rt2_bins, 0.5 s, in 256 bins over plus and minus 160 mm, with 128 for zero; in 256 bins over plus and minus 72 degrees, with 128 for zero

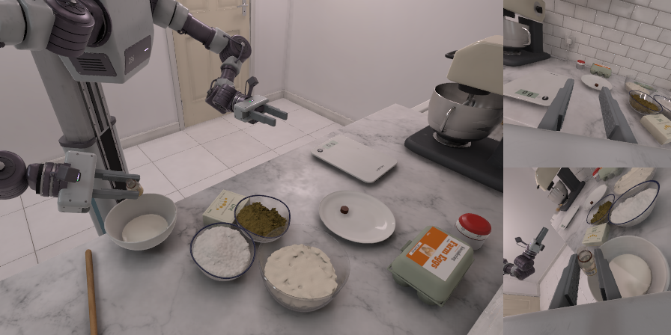R 277 -415 133, 84 41 -36, 22 -85 -47, 25. L 553 -66 134, 82 -58 0, -58 -82 0, 44. Camera 564 -879 542, -9 81 -58, 99 12 1

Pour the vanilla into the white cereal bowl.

0 127 136 123 166 150 116 203 128 128 128 128 128 128 146
